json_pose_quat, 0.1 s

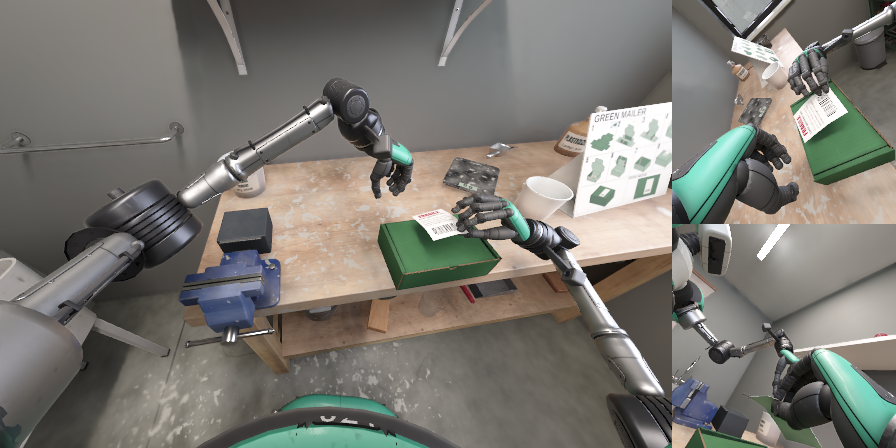R 441 -230 161, 0 96 -29, 10 28 95, 0, tips 15 34 125, 21 44 119, 5 44 116, -12 69 122, -28 71 109. L 511 -80 190, 4 2 -100, -39 92 1, 26, tips 15 -26 124, 21 -67 125, 4 -67 125, -13 -68 121, -28 -70 109. Base. Head 4 43. Camera 105 6 502, 69 5 -72, 7 -100 0
{"right": {"position": [0.441, -0.230, 0.161], "rotation": [0.030, -0.039, -0.801, -0.597], "gripper": 0.000, "thumb": [0.015, 0.034, 0.125], "index": [0.021, 0.044, 0.119], "middle": [0.005, 0.044, 0.116], "ring": [-0.012, 0.069, 0.122], "little": [-0.028, 0.071, 0.109]}, "left": {"position": [0.511, -0.080, 0.190], "rotation": [0.022, -0.199, 0.980, 0.007], "gripper": 0.026, "thumb": [0.015, -0.026, 0.124], "index": [0.021, -0.067, 0.125], "middle": [0.004, -0.067, 0.125], "ring": [-0.013, -0.068, 0.121], "little": [-0.028, -0.070, 0.109]}, "base": [0.000, 0.000, 0.000], "head": [0.068, 0.755]}

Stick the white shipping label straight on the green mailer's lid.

{"right": {"position": [0.442, -0.251, 0.156], "rotation": [0.032, -0.041, -0.796, -0.603], "thumb": [0.016, 0.045, 0.122], "index": [0.020, 0.039, 0.116], "middle": [0.005, 0.042, 0.115]}, "left": {"position": [0.516, -0.097, 0.183], "rotation": [0.027, -0.187, 0.982, 0.004], "gripper": 0.025, "thumb": [0.015, -0.026, 0.125], "index": [0.021, -0.066, 0.126]}}
